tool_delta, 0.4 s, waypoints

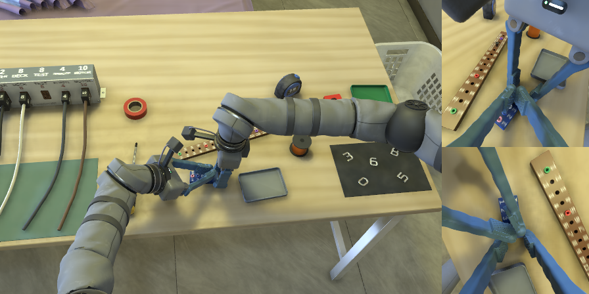R 45 926 510, -9 100 0, -1 0 100, 28. L 15 912 509, 70 57 42, 51 0 -86, 0. Camera 942, 4 84 54, 100 -5 0

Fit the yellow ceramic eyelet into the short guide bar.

R500500500500500500514 L513500442500500500540
